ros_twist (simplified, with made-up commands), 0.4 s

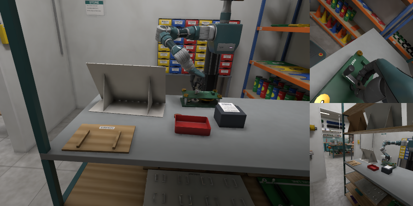R 474 -286 105, 2 3 -100, -5 100 3, 14, tips 14 31 125, 24 62 125, 6 58 125, -10 43 56, -22 42 51. Base. Camera 1533 -607 455, -92 6 -39, 5 100 2

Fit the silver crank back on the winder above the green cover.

twist: {linear: {x: -0.001, y: 0.000, z: -0.009}, angular: {x: 0.00, y: 0.00, z: 0.00}}
gripper: {position: 0.000}
thumb: {thumb_x: 0.000, thumb_y: 0.000, thumb_z: 0.000}
index: {index_x: 0.000, index_y: 0.000, index_z: 0.000}
middle: {middle_x: 0.000, middle_y: 0.000, middle_z: 0.000}
ring: {ring_x: 0.000, ring_y: 0.000, ring_z: 0.000}
little: {little_x: 0.000, little_y: 0.000, little_z: 0.000}
cmd_vel: {linear: {x: 0.000, y: 0.000}, angular: {z: 0.000}}
